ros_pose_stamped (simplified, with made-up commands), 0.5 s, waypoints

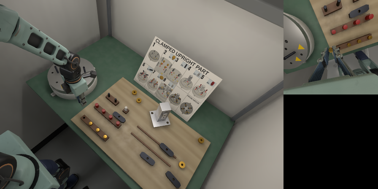R 377 132 110, -1 0 -100, -10 -100 0, 17. Base. Camera 203 -291 821, 48 27 -83, 64 -76 12
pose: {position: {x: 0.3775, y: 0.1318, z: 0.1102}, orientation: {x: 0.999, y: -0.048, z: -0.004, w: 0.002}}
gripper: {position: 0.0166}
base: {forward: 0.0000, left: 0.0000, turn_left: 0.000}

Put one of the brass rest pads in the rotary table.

pose: {position: {x: 0.4501, y: 0.2745, z: 0.1535}, orientation: {x: 0.998, y: -0.063, z: -0.003, w: 0.002}}
gripper: {position: 0.0000}
